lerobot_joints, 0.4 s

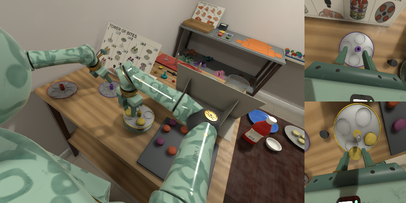R joints 96 15 -85 95 -138 118 62, 486 -23 109, 7 -4 -100, -39 -92 1, 39. L joints 87 39 -78 82 88 -75 -136, 669 210 81, 47 -17 -87, -36 -93 -1, 46. Torso joints 275. Base. Camera 98 -188 605, 70 13 -70, 34 -93 16
{"right_j1.pos": 96.2, "right_j2.pos": 14.7, "right_j3.pos": -84.6, "right_j4.pos": 94.7, "right_j5.pos": -137.7, "right_j6.pos": 118.4, "right_j7.pos": 62.3, "right_grip.pos": 35, "left_j1.pos": 86.5, "left_j2.pos": 39.2, "left_j3.pos": -78.1, "left_j4.pos": 82.3, "left_j5.pos": 88.5, "left_j6.pos": -75.4, "left_j7.pos": -135.6, "left_grip.pos": 42, "t1.pos": 274.9, "forward.pos": 0.0, "left.pos": 0.0, "turn_left.pos": 0.0}

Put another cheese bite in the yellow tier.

{"right_j1.pos": 94.1, "right_j2.pos": 12.7, "right_j3.pos": -85.1, "right_j4.pos": 90.4, "right_j5.pos": -139.1, "right_j6.pos": 116.1, "right_j7.pos": 63.6, "right_grip.pos": 35, "left_j1.pos": 86.5, "left_j2.pos": 39.3, "left_j3.pos": -78.0, "left_j4.pos": 82.3, "left_j5.pos": 88.5, "left_j6.pos": -75.3, "left_j7.pos": -135.6, "left_grip.pos": 42, "t1.pos": 274.9, "forward.pos": 0.2, "left.pos": 0.2, "turn_left.pos": 0.0}
